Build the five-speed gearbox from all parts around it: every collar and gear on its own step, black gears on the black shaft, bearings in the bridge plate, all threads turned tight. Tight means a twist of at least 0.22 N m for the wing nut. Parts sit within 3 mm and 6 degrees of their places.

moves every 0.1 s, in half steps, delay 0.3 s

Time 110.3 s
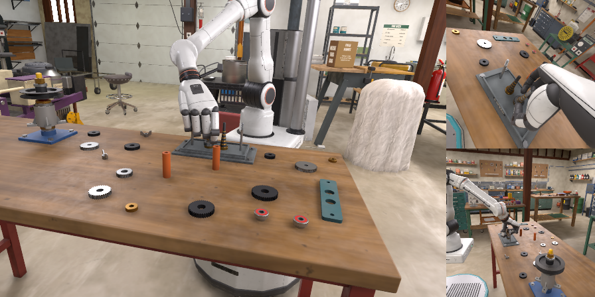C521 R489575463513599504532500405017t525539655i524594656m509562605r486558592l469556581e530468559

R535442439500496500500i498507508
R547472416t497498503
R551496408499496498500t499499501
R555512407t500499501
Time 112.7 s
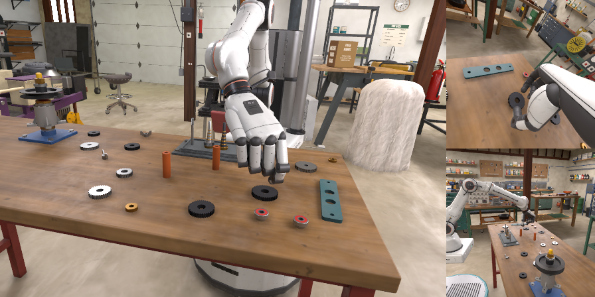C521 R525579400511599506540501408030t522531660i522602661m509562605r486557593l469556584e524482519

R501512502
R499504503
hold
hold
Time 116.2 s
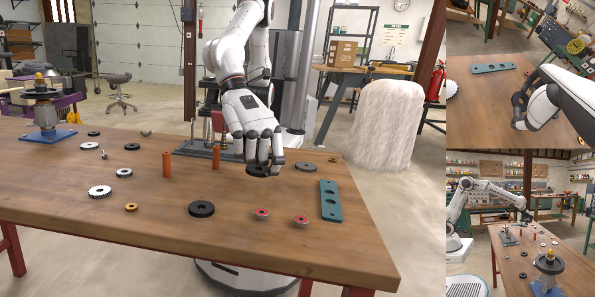C521 R520573411511599504542499409029t523532659i523602660m509563590r486560580l469559572e525476530

R462460598504496499500
R463464596504496501500
R463466596504496501500
R465468595504496501500
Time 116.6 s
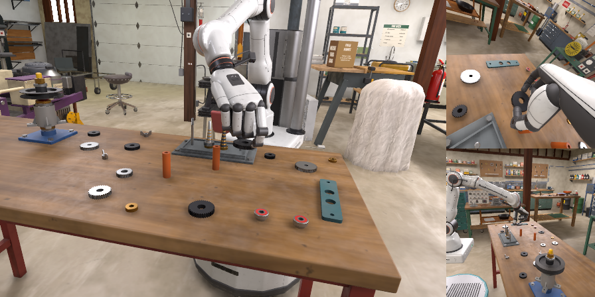C521 R513564432511599503544498410029t523532659i523602660m509563590r486560580l469559572e528470547

R464472593504496499500
R467480588504496499500
R475496567504496501500
R484508543504496501500
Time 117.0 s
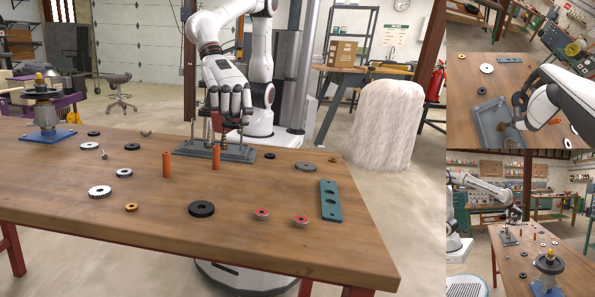C521 R505558452511599503546498411029t523532659i523602660m509563590r486560580l469559572e533468560

R491510519
hold
hold
hold
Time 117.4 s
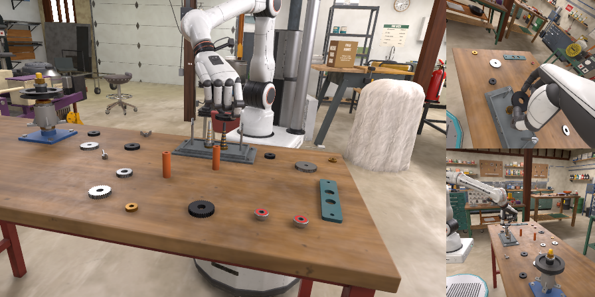C521 R501558462511599504547499412029t523532659i523602660m509563590r486560580l469559572e535467564

R501498502502500499500
R501502502
R498518501
R498538501
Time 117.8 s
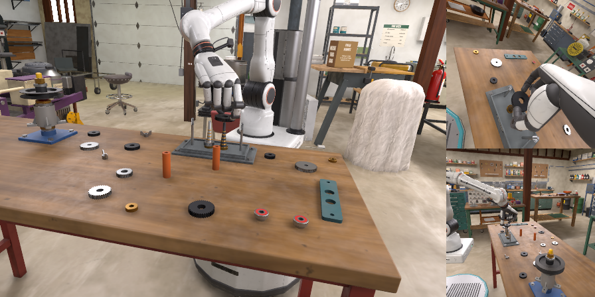C521 R501558462511599506547500412029t523532659i523602660m509563590r486560580l469559572e535467564

R501554502
R501564502
R501560502
R498546501
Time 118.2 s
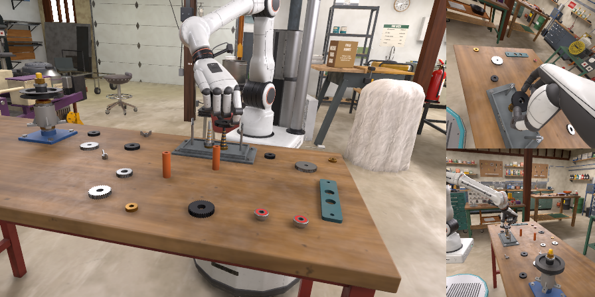C521 R501566462511599506548500412029t523532659i523602660m509563590r486560580l469559572e533468561

R498528501
R501520504
R501512502
R501512502
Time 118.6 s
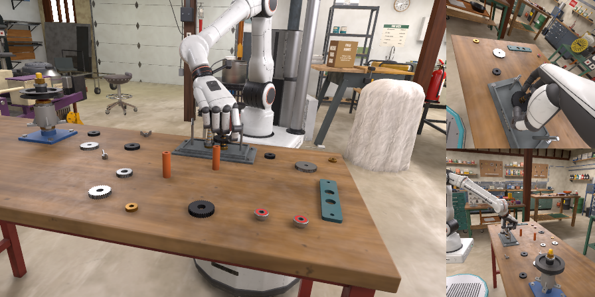C521 R501577462511599506548500412029t523532659i523602660m509564589r486560580l469559572e530468558

hold
R501500502
hold
hold
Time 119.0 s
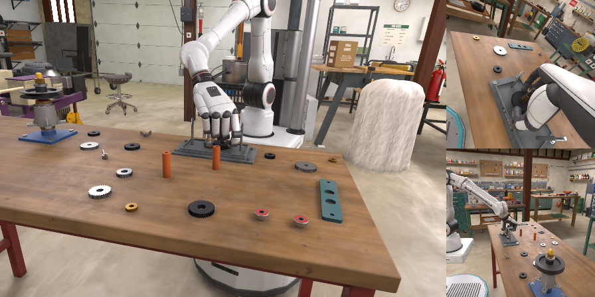C521 R501580462511599506547500412029t523532659i523602660m509564589r486560580l469559572e529468557

Rt501511497i502490497
Rt500500499i500499500
Rt499499502i500501502
Rt499498504i499502504
R501500502t499498505i499503506
Rt499497506i499503506
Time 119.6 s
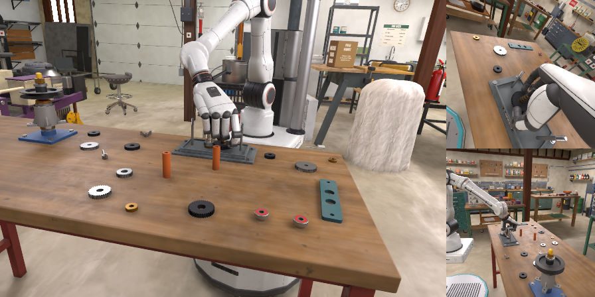C521 R501580462511599506547500412030t523531660i523602661m509563590r486560580l469559572e530468557

Rt500498505i499502505
Rt500499503
Rt500499501i500499500
hold
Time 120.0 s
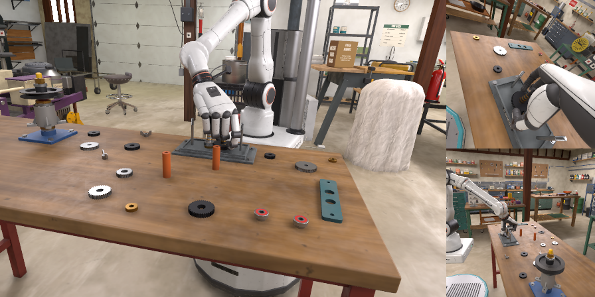C521 R501580462511599506547500412036t522528666i521607668m509563590r486560580l469559572e529468557

hold
hold
hold
hold
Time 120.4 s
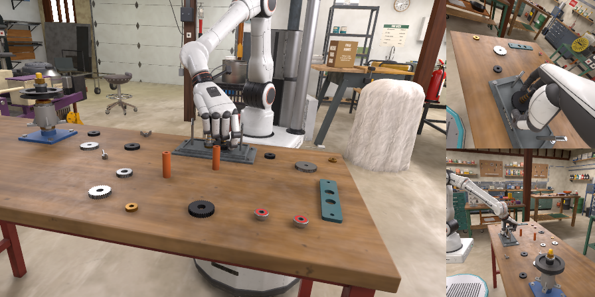C521 R501580462511599506547500412036t522527667i521606668m509563590r486560580l469559572e529468557

R501492502m500500499
R501478502
R501456502
R501432502
R498416501t501504490i502497491m500498517r500497514l501496512
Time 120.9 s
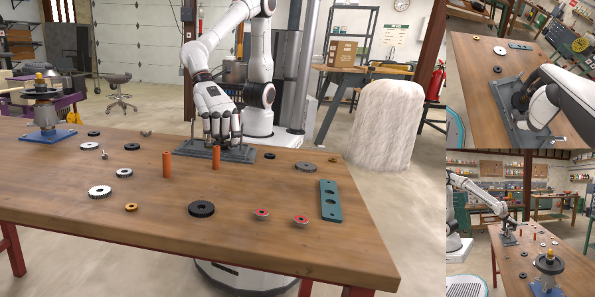C521 R501578462511599506547500412036t522527667i521606668m509563589r486560580l469559572e530468558

R490408495500502500500
R472420484500506500500t501503491i501497491
R445444467500508500500t501503495i501496496
R424470453502508499500
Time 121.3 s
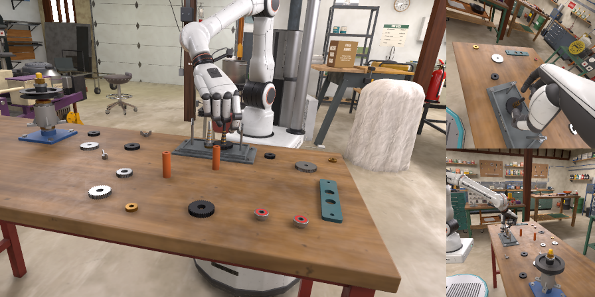C521 R500561461511599505547500412029t523531660i523602660m509561602r486557591l469555582e534468562

R414496445501508497500t500503498
R411510444499508498500t499500502i500498499m500500499
R412518446500510500500t500505500i501492497m500500497r500500497l501501498
R414522445499510503500t501501500i500499500m500501500r500500501l501500500
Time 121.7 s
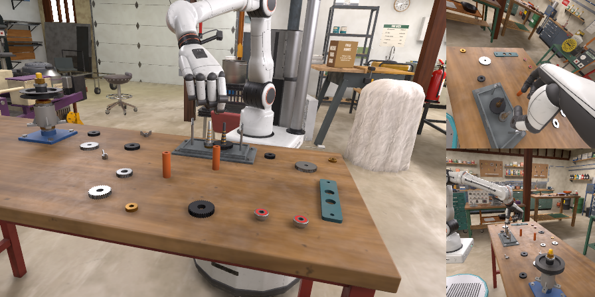C521 R486554452512599505542500409025t523534655i524599657m509561606r486557593l469555584e526469553

R414526447499508503500t501507497i500496499m500500499r500500499l501500499
R414528447498508501500t500498500i499505502m500500502r500500502l500500502
R416530447498510501500t500498500l500500501
R417534449498510501500
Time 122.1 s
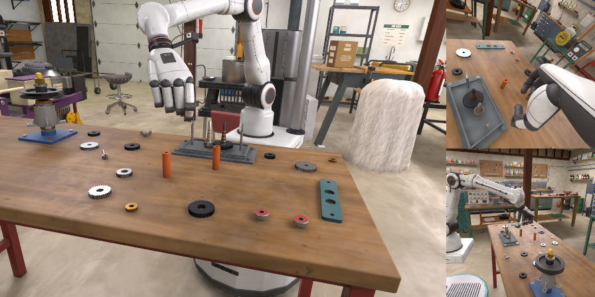C521 R467558440513599506536501407020t524537655i524595656m509562604r486557593l470555584e512475540

R419538448497510503500i500501500
R422542451497510503500
R429546455499508503500
R443548466498508501500
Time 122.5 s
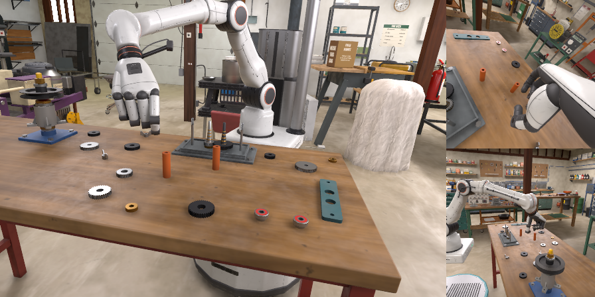C521 R449565428514599505530501404024t524535655i524599657m509562606r486557594l470555585e498486528

R466544479496508501500
R483528493
R496512499
hold
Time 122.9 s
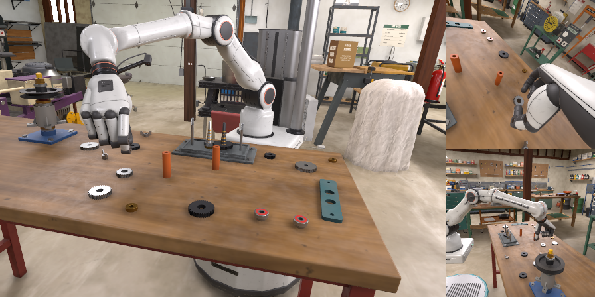C521 R438575420515599504524500403024t524535655i524598656m509562606r486557594l470555585e489497520

hold
hold
hold
R502500499
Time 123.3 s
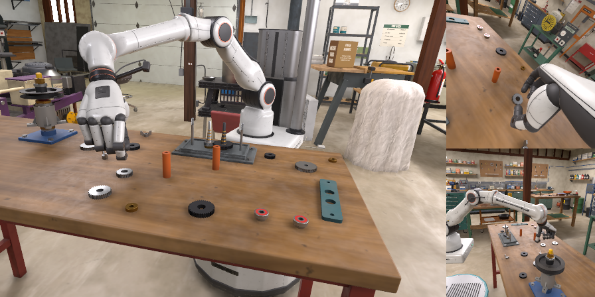C521 R437577420514599503523500403024t524535655i524598656m509562606r486557594l470555585e489497520

hold
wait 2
R503514491
R506530479
R507542477
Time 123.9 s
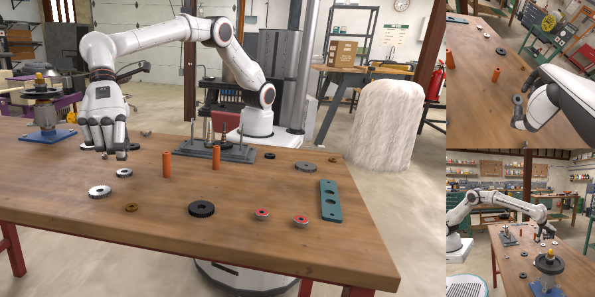C521 R437577420514599503523500403024t524535655i524598656m509562606r486557594l470555585e489497520

R505542484
R504536492
R501522497
R501508502
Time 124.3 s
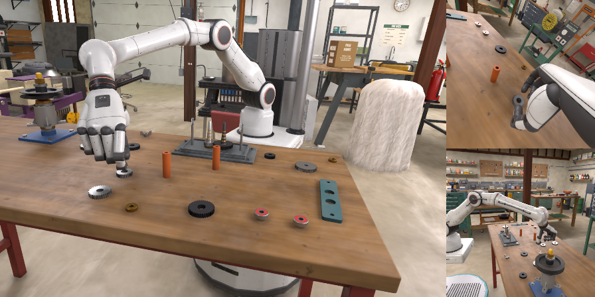C521 R438584416514599503523500403024t524535655i524598656m509562606r486557594l470555585e487501517

hold
hold
Rt500504500i500497500
Rt501506500i501495500
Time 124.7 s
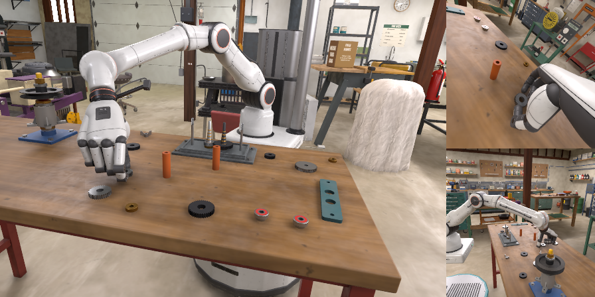C521 R438588415514599503523500403024t524535655i524598656m509562606r486557594l470555585e487502516

hold
Ri500495500
Rt500500499i500498499m500500499r500500499
Rt500505498i501493497m500500496r500500496l500501497
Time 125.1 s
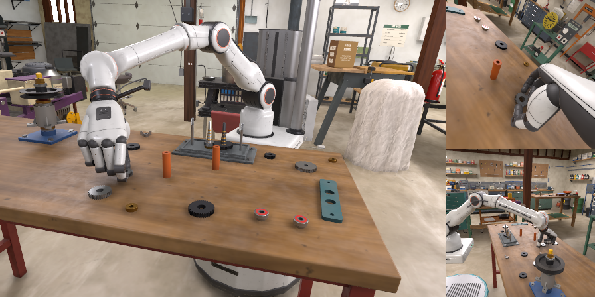C521 R438588415514599503523500403018t524539655i524595656m509562606r486557594l470555585e487502516

Rt500511496i502489495m500499495l501500496
Rt501512496i502489495m500500495r500500496l501501496
Rt501513496i502488496m500500495r500500496l501501496
Rm500500495r500500496
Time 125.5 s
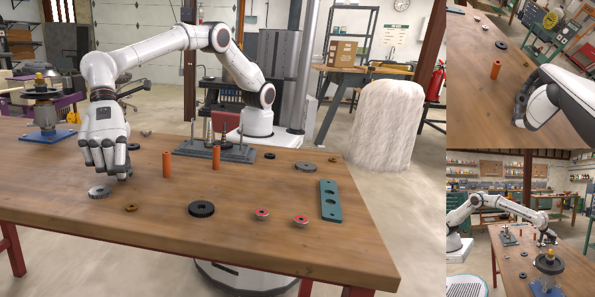C521 R438588415514599503523500403017t524539654i524593656m509562603r486557592l470556583e487502516

Rm500500496r500501496l501501497
Rm500500496r500501496l500501497
Ri502488495m500500496r500501496l500501497
R500496500m500500496r499501496l500501497
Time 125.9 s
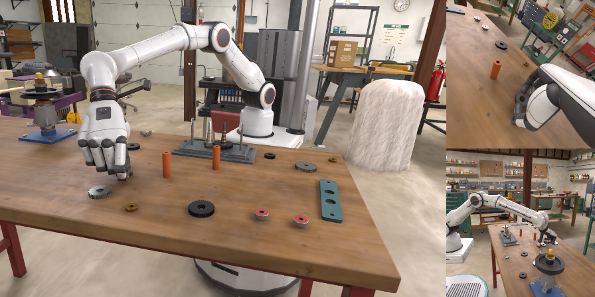C521 R438588415514599503523500403016t524540654i524593656m509561597r486557587l470557578e487502516

R501488502
R506476505m500502498r499501497l500501498
R518458517
R536448533t502513495m500502498r500502498
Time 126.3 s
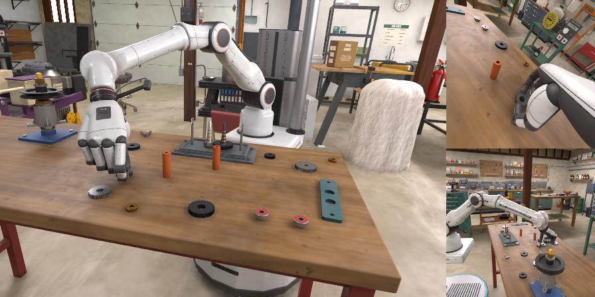C521 R438588415514599503523500403016t524540655i524592656m509561592r486558582l470558574e487501516

R551446549
R565446559
R569450564
R571454566
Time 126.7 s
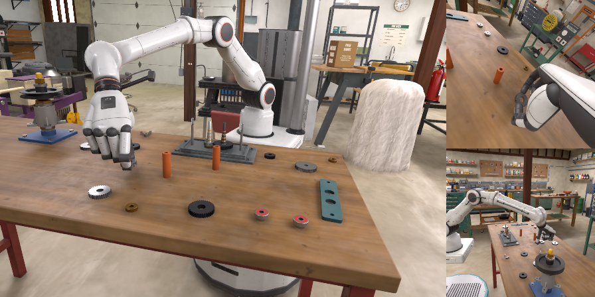C521 R443580420514599503523499403017t524540655i524592656m509564590r486560580l469559573e494491523

R572458568
R572458568
R572460569
R572462568
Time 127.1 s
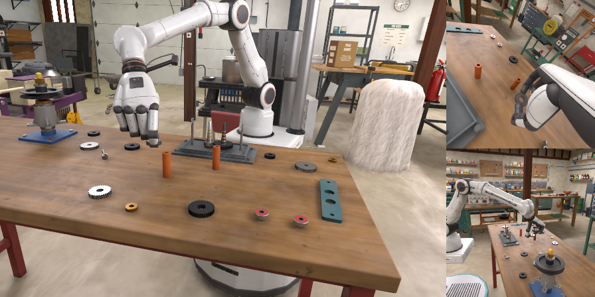C521 R458569433513599502523499403017t524540655i524592656m509564589r486560580l469559573e508477537

R572466568
R572470569
R569480566
R565490561
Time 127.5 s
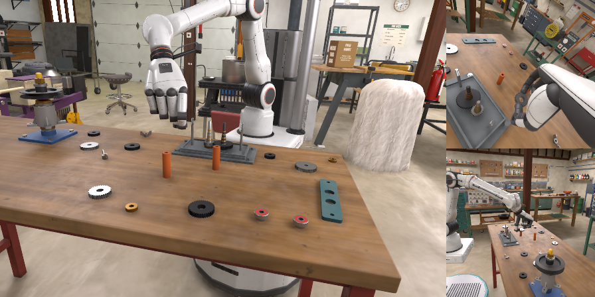C521 R473561448513599502523499403017t524540655i524592656m509564589r486560580l469559573e523470552

R545508544
R525522526
R509518510
hold
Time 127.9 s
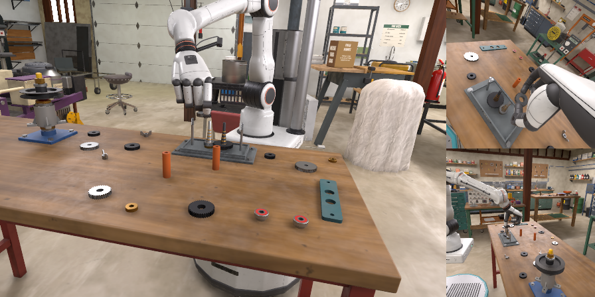C521 R487558461513599502523499403017t525540655i524592656m509564589r486560580l469559573e535467564

R500498500502500499500
hold
hold
R498524501
